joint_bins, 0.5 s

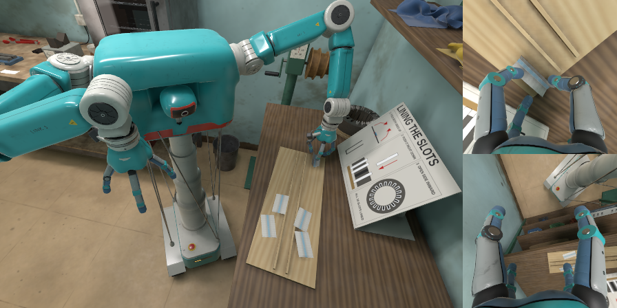R joints 84 43 -53 107 97 -107 -8, 401 -124 1185, 0 0 -100, 0 100 0, 126, tips 0 -73 123, 72 0 123, 0 72 123, -72 0 123. L joints -31 118 -19 116 -77 30 -116, 239 544 947, 6 -5 -100, -61 -79 0, 39, tips 0 26 123, 41 0 123, 0 -26 123, -100 0 105. Torso joints 557. Base. Camera 767 -35 1605, -66 24 -71, 31 95 3

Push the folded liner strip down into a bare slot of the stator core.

128 128 128 128 128 128 127 255 128 128 128 128 128 128 128 128 128 128 128 128 174 50 140 130 34 255 175 80 128 128 128 128 128 128 128 128 128 128 128 128 128 128 128 128
